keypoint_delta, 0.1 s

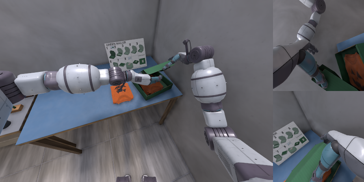R 235 407 614, -68 69 23, 50 21 84, 119, tips 16 -32 143, 32 150 144, 7 132 154. L 94 427 491, 51 39 77, -86 14 49, 119, tips 20 16 151, 30 -129 154, 6 -130 154. Base. Head 0 50. Camera 1456, 0 77 64, 100 0 0

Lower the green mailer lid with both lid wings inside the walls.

R497505493501500505498499497t500500500i500501500m493487502 L498503502516500494494501499t500491503i500499500m500500500 B500500500
